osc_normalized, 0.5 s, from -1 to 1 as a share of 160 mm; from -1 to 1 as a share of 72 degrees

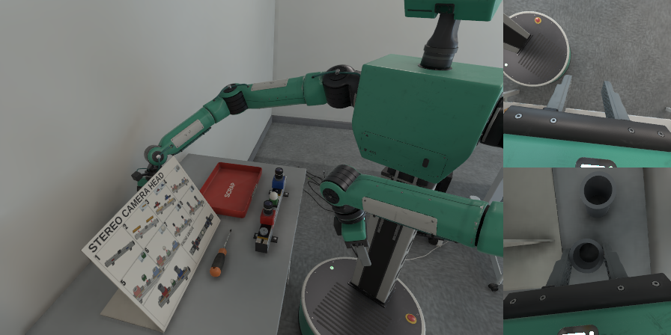R 637 -629 46, 37 23 -90, 53 -85 0, 44. L 422 55 184, -19 37 -91, 89 46 0, 45. Base. Camera 964 186 744, -61 -58 -54, -69 73 -1

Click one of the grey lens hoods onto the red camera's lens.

[-0.075, -0.046, 0.170, 0.000, 0.000, 0.000, 0.38, 0.002, 0.000, -0.001, 0.000, 0.000, 0.000, 0.18, 0.000, 0.000, 0.000]
